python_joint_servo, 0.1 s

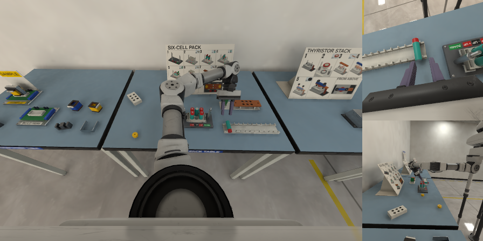R joints -11 89 94 68 58 106 120, 687 -248 890, -61 1 -79, 1 100 0, 32. Torso joints 626. Base. Head 0 53. Camera 244 0 1409, 60 0 -80, 0 -100 0
arm.servo_j([-0.190, 1.546, 1.645, 1.189, 1.004, 1.847, 2.099])
arm.gripper.move(0.032)
torso.move(0.626)
base.move(0.000, 0.000, 0.000)
head.move(0.000, 0.926)

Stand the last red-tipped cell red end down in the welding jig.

arm.servo_j([-0.136, 1.533, 1.699, 1.107, 0.903, 1.877, 2.124])
torso.move(0.625)
head.move(0.001, 0.924)
